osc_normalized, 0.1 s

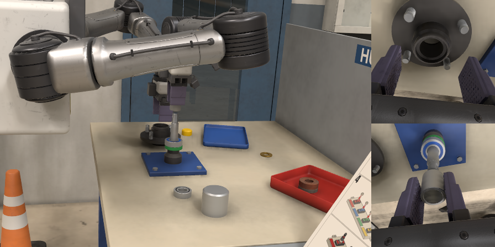R 356 26 185, 0 0 -100, 0 -100 0, 28. L 358 214 93, -3 0 -100, 4 -100 0, 74. Base. Camera 88 -1163 471, 23 93 -28, 97 -23 6

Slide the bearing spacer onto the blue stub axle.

[0.000, 0.000, 0.000, 0.000, 0.000, 0.000, 1.00, -0.002, 0.005, -0.025, -0.007, -0.009, -0.011, -0.58, 0.000, 0.000, 0.000]
